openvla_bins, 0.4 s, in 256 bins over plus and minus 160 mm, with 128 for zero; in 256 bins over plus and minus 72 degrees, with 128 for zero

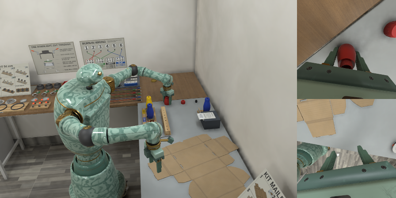R 32 320 1181, 7 87 50, 47 41 -78, 66. L 156 25 2015, 5 87 50, 70 32 -64, 51. Base. Camera 1045, -6 -87 -49

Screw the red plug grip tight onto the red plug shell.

128 128 128 128 128 128 153 118 91 86 126 104 114 96 128 128 128
